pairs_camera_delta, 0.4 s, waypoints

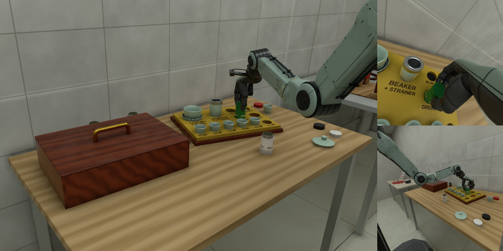R 226 -93 1408, -3 89 45, -6 -45 89, 43, tips 20 23 148, 31 85 150, 8 85 150, -14 51 68. Base. Camera 555, 3 -92 -40

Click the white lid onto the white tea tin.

position x=+4 y=-19 z=-9 grip=+11 thumb thumb_x=-1 thumb_y=-3 thumb_z=+0 index index_x=-1 index_y=+7 index_z=+0 middle middle_x=+0 middle_y=+7 middle_z=+0 ring ring_x=+0 ring_y=-3 ring_z=+11 | base forward=+0 left=+0 turn_left=+0.0
